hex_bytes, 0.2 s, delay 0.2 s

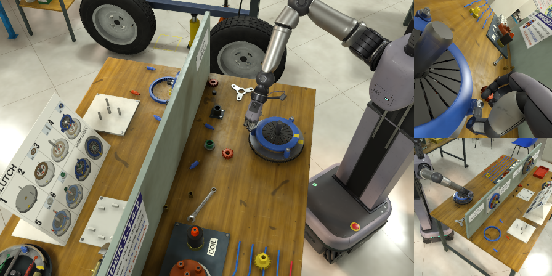R 178 1167 993, -3 100 -4, -46 -5 -89, 9, tips 14 24 90, 15 55 91, 5 36 61, -8 34 55. Base. Camera 1244, 0 78 63, 100 0 0

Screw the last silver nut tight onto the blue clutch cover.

7F88068028037F190DE868008008008087CC801800800800800800800800800800
